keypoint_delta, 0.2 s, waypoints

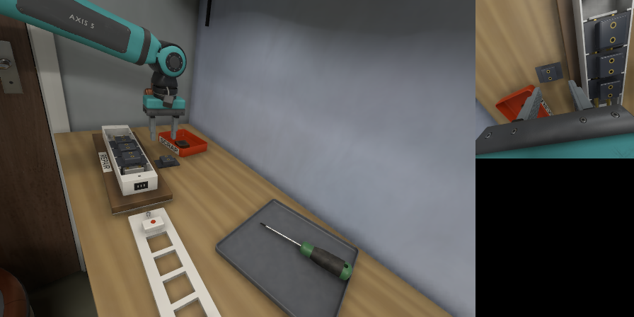R -184 287 632, -1 100 0, -82 -1 -58, 53. Camera 389, 9 45 89, 98 -19 0

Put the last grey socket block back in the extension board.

R513537504501499500501499500
